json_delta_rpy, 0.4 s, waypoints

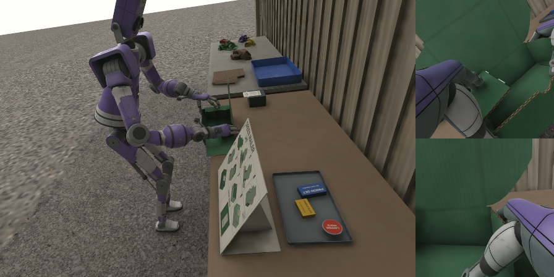R 524 -112 805, 30 68 -67, 95 -11 31, 96, tips 27 -14 123, 21 99 126, 4 106 125, -13 107 122. L 425 70 862, 38 -11 -92, -89 23 -40, 96, tips 15 13 122, 23 -105 124, 4 -106 125, -12 -107 122. Base. Camera 542 -1317 1532, -9 84 -53, 99 3 -13

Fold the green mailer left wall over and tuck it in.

{"right": {"position": {"x": -4.2, "y": 1.9, "z": -14.9}, "rotation": {"roll": -1.6, "pitch": -2.0, "yaw": 0.1}, "grip": 0.89, "thumb": {"thumb_x": -27.9, "thumb_y": 9.1, "thumb_z": -0.1}, "index": {"index_x": 0.5, "index_y": -7.7, "index_z": 1.0}, "middle": {"middle_x": 0.8, "middle_y": -0.4, "middle_z": -0.2}, "ring": {"ring_x": 0.0, "ring_y": -0.1, "ring_z": 0.0}}, "left": {"position": {"x": 3.8, "y": 6.1, "z": -16.0}, "rotation": {"roll": 4.6, "pitch": 15.8, "yaw": -14.2}, "thumb": {"thumb_x": -0.6, "thumb_y": -2.8, "thumb_z": 1.2}, "index": {"index_x": -0.9, "index_y": -1.8, "index_z": -0.6}, "middle": {"middle_x": 0.0, "middle_y": 0.1, "middle_z": 0.0}, "ring": {"ring_x": 0.1, "ring_y": -0.3, "ring_z": 0.0}}, "base": {"forward": 0.3, "left": -0.1, "turn_left": 0.0}}
